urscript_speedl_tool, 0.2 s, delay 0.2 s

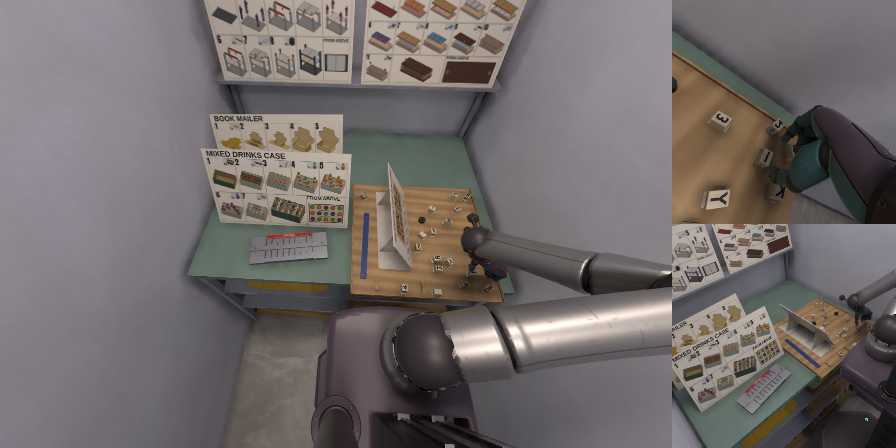R 481 766 309, -1 100 0, 100 1 -9, 22, tips 15 21 124, 15 73 125, 6 43 74, -10 40 66, -22 39 60. Base. Head 3 57. Camera 841, 0 84 54, 100 0 0

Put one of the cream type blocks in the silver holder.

speedl(in_tool([0.016, -0.002, 0.088, -0.05, -0.04, -0.04]), a=5)
rq_move(194)
set_thumb([0.000, 0.000, 0.000])
set_index([0.000, 0.000, 0.000])
set_middle([0.000, 0.000, 0.000])
set_ring([0.000, 0.000, 0.000])
set_little([0.000, 0.000, 0.000])
set_base([0.000, 0.000, 0.00])
set_head([0.00, 0.00])
